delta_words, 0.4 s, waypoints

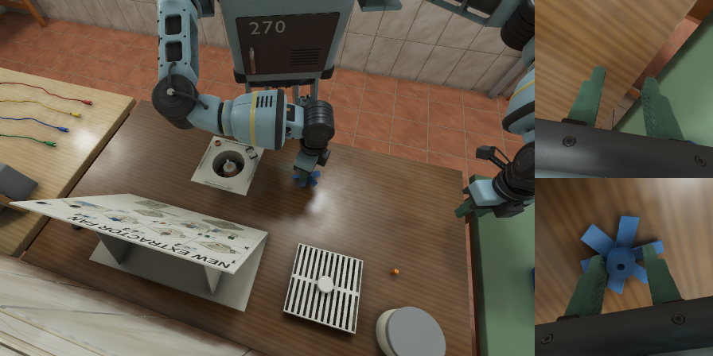R 92 645 387, -2 100 1, 47 0 88, 36. L 463 595 236, 0 100 0, 100 0 3, 36. Base. Camera 668, -3 87 49, 100 3 0

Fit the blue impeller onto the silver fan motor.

R left 3 up 7 tipaway 0 close 36 L right 0 tipaway 0
